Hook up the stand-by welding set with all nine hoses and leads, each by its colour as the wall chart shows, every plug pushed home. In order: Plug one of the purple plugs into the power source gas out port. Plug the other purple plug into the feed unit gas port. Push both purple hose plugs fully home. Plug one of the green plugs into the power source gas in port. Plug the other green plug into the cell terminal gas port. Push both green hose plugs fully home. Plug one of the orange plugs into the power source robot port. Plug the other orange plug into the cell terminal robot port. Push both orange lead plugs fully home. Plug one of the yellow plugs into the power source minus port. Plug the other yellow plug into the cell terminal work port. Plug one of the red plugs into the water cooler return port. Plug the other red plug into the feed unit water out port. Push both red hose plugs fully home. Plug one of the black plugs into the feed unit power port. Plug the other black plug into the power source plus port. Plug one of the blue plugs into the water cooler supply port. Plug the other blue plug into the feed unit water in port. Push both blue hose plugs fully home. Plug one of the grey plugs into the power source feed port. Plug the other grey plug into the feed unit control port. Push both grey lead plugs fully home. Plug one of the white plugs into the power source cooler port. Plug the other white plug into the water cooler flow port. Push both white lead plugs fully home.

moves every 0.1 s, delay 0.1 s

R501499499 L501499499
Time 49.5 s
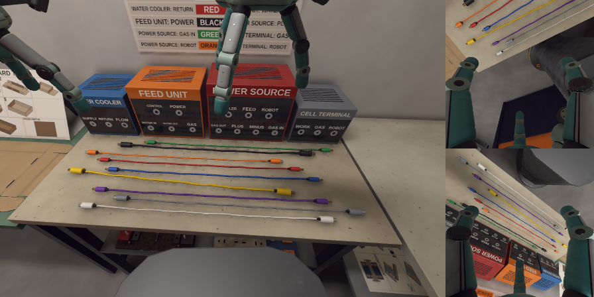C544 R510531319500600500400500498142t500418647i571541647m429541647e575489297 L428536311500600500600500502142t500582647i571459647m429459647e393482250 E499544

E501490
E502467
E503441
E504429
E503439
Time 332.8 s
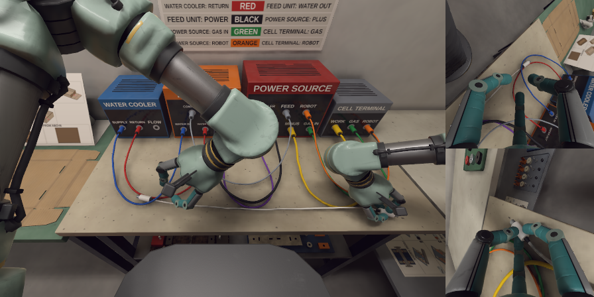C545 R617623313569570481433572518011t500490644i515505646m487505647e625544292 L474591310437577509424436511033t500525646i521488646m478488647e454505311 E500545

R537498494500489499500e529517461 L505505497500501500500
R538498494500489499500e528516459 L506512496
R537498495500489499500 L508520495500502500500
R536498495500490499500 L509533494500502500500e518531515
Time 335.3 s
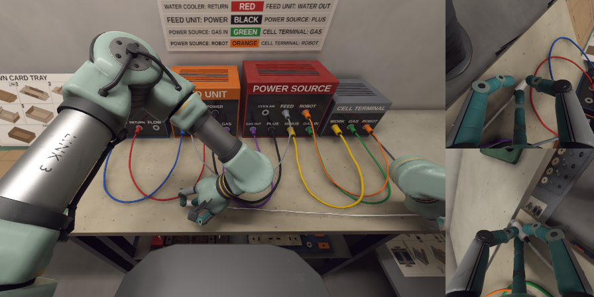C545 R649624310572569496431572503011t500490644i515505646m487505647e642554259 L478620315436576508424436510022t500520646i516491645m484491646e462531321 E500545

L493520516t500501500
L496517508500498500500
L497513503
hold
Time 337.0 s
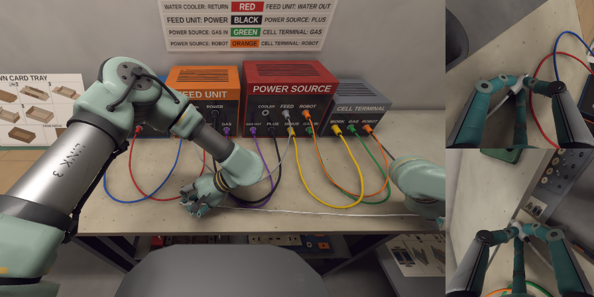C545 R649624310572569496431572503011t500490644i515505646m487505647e643554259 L475628322434575505425434506012t500512645i515494646m486494646e460539323 E500545

L503487499501500507500i487505494m514505493
L503487498501500507500
L502489499i486504493
L500493499t500498499m514504493
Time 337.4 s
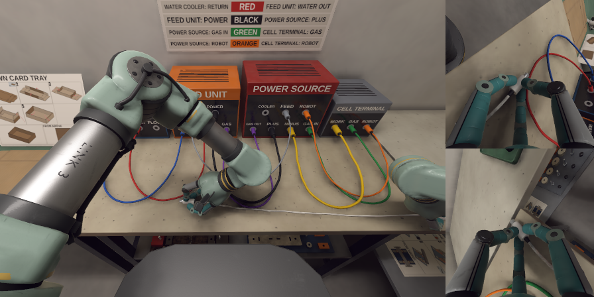C545 R649624310572569496431572503011t500490644i515505646m487505647e642554259 L476625322429571505430429506011t500512644i514494646m487495646e464537322 E500545

hold
hold
Li486503493
hold
R499497499 L500497499m515503492
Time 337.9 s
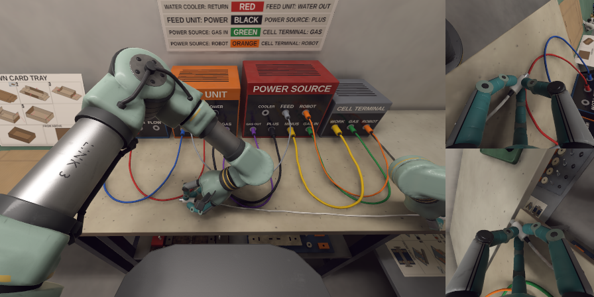C545 R649624310572569496431572503011t500490644i515505646m487505647e643554259 L476624322428570506431428506011t500512644i514494646m487495646e466536322 E500545

R499490499500499500500 L500489499500501500500i486502494m514503493
R498481499500498500500 L500478499m514502493
R498470499501497500500 L500465498500503500500
R497463499501496500500 L500456497500503500500e496466491
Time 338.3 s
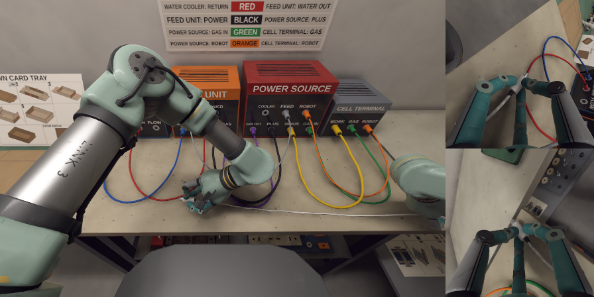C545 R649622310572569497431572502011t500490644i515505646m487505647e643554258 L477622322428570506431428506011t500512644i514494646m487495646e466534321 E500545

R497455500500494500500 L500448492500505500500t500499500m515502493e495459488
R495450503500492500500 L501443488500507500500e496455484
R493446507500490500500i486495494m513494493 L501442483500510500500e497453481
R489447511500487499500 L500445480500512500500i486502493
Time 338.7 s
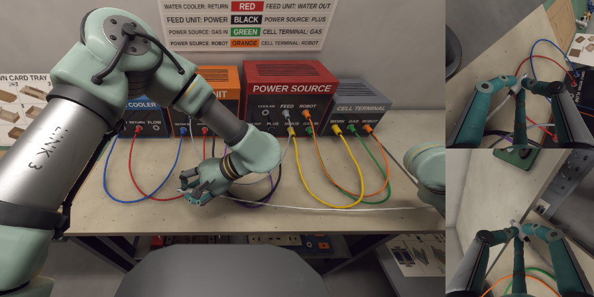C545 R648610311572570501430572499011t500490644i515505646m487505647e644552253 L477607321429570509431428509012t500512644i514494646m487494646e464521318 E500545

R483451516500484499500 L497452480500514501500
R476456521500481499500 L494459483500516501500
R467462526500479499500 L489467491500519501500
R459468530500477500500 L485473500500521500500t500500501
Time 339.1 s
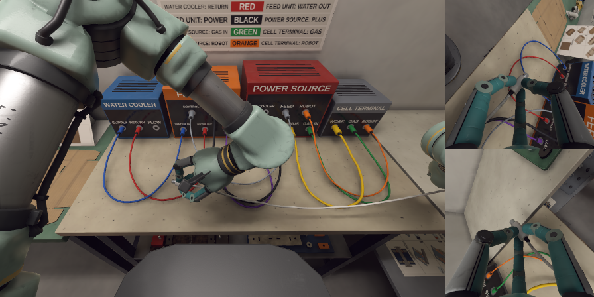C545 R644595316571569512432572488011t500490644i514506646m487505647e644549252 L477592316431570519433428519012t500512644i514493646m487494646e462508312 E500545

R451474533501476499500 L480478512500522500500i485502493
R445479534501475500500 L476482522500522500500
R441482534501475499500 L474484530501523500500m516502492e448506507
R439483535501474500500 L472485534501523500500e441513508
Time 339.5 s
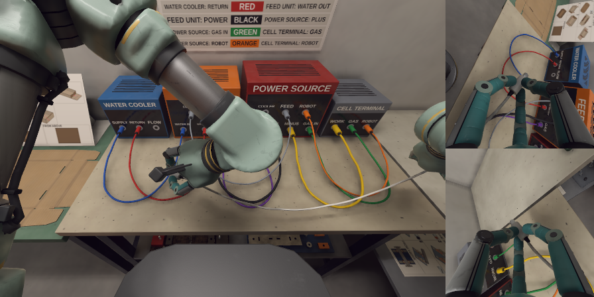C545 R629586327565569531438572470011t500490644i514506646m487505647e641544263 L471584319438570536440428535012t500512645i514493646m487494646e449503310 E500545

R438484534500474500500e484484537 L472486536501523500500
R438485534500474500500e482485537 L471486537501523501500
R437486532500474500500 L471486537501523501500t500501500
R437486531501474500500 L471487537500523500500
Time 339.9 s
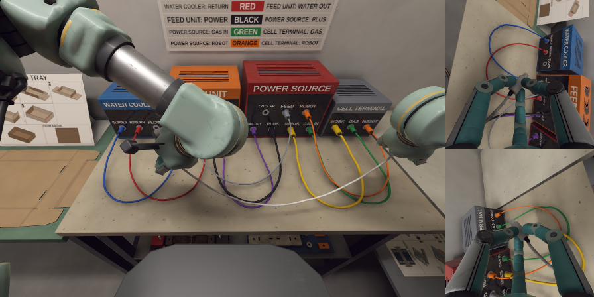C545 R610582339555569548448573455011t500490644i514506646m487505647e636539274 L464580331449570550450428549012t500511645i514493646m487494646e430508312 E500545

R436487529501474500500 L470488536501523500500
R435487527501475500500 L469489535501523500500
R433487525501475500500 L468490533501523500500
R432488523501475500500 L467491532501522500500e429570486
